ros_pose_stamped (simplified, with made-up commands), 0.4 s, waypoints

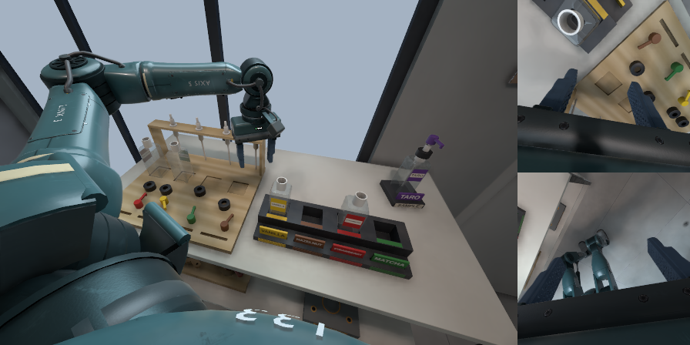R 339 -351 1151, 0 0 -100, -34 -94 0, 110. L 424 334 1010, 0 0 -100, -83 56 0, 68. Base. Head 39 40. Camera 95 54 1334, 59 48 -65, 64 -77 0
right_pose: {position: {x: 0.3386, y: -0.3512, z: 1.1509}, orientation: {x: 0.985, y: -0.172, z: 0.000, w: 0.000}}
right_gripper: {position: 0.1100}
left_pose: {position: {x: 0.4244, y: 0.3344, z: 1.0099}, orientation: {x: 0.471, y: -0.882, z: -0.001, w: 0.001}}
left_gripper: {position: 0.0682}
base: {forward: 0.0000, left: 0.0000, turn_left: 0.000}
head: {pan: 0.688, tilt: 0.706}

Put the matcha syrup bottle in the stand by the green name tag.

right_pose: {position: {x: 0.3387, y: -0.3513, z: 1.1509}, orientation: {x: 0.985, y: -0.172, z: 0.000, w: 0.001}}
left_pose: {position: {x: 0.4053, y: 0.4265, z: 1.0166}, orientation: {x: 0.779, y: -0.626, z: -0.001, w: 0.001}}
left_gripper: {position: 0.0775}
